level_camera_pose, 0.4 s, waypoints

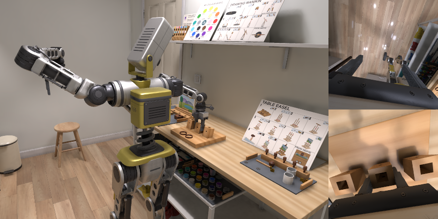R 248 548 1401, 1 100 0, 54 0 -84, 48. L -565 283 1219, 0 100 0, 83 0 55, 110. Base. Camera 612, 1 29 96, 100 -3 0
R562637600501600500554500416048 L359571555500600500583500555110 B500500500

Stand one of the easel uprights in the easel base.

R562637600501600500554500416068
